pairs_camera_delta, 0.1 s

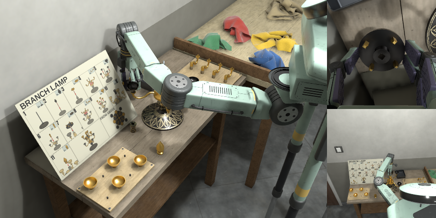R -145 -112 1548, -3 76 64, 64 51 -57, 75. Base. Camera 981, 2 -77 -64

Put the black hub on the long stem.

position x=+7 y=-52 z=-44 rotation rx=-0.2 ry=-1.3 rz=-1.8 grip=-12 | base forward=+0 left=+0 turn_left=+0.0
